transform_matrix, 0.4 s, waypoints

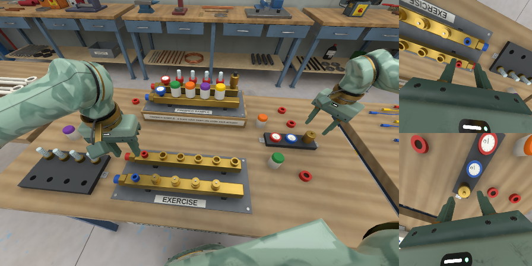R 393 -516 983, 0 1 -100, 94 35 0, 52. L 407 121 1028, 1 0 -100, 20 98 0, 43. Base. Head -14 50. Camera 137 -18 1381, 62 -15 -77, -24 -97 0
right matrix: -0.350 0.937 0.001 0.393 0.937 0.350 0.009 -0.516 0.008 0.004 -1.000 0.983; gripper: 0.052
left matrix: -0.979 0.202 0.008 0.407 0.202 0.979 0.003 0.121 -0.008 0.005 -1.000 1.028; gripper: 0.043
base: 0.000 0.000 0.000
head: -0.241 0.872

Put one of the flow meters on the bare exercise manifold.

right matrix: -0.351 0.936 0.000 0.393 0.936 0.351 0.008 -0.516 0.008 0.003 -1.000 0.983
left matrix: -1.000 -0.029 0.001 0.480 -0.029 1.000 0.006 0.257 -0.001 0.006 -1.000 0.990
